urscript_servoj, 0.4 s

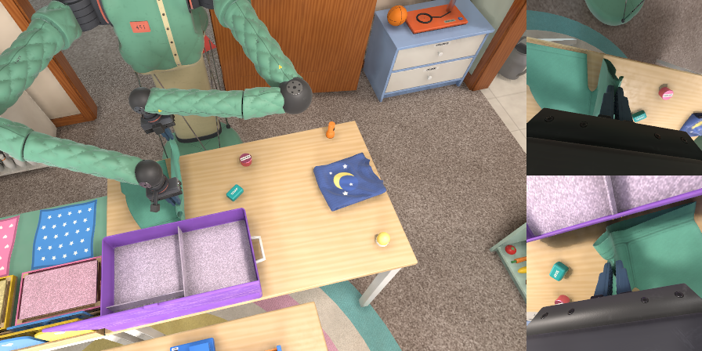R joints 94 33 -116 107 -91 57 73, 717 -46 884, 0 16 -99, -1 -99 -16, 8. L joints 78 24 -93 130 78 -100 107, 474 -32 955, 0 16 -99, 0 99 16, 4. Torso joints 728. Base. Camera 1387 202 2048, -52 6 -85, 20 98 -5
servoj([1.6462, 0.5719, -2.0209, 1.8630, -1.5915, 1.0035, 1.2768]) # right
rq_move(237) # right
servoj([1.3581, 0.4108, -1.6317, 2.2653, 1.3605, -1.7403, 1.8609]) # left
rq_move(246) # left
set_torso([0.728])
set_base([0.000, 0.000, 0.0000])

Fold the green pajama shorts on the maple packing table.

servoj([1.6440, 0.6596, -2.0190, 1.8895, -1.5761, 0.9763, 1.2046]) # right
rq_move(236) # right
servoj([1.4370, 0.2467, -1.6945, 2.1530, 1.4395, -1.7055, 1.9169]) # left
rq_move(252) # left
set_torso([0.727])
set_base([0.000, 0.000, -0.0002])
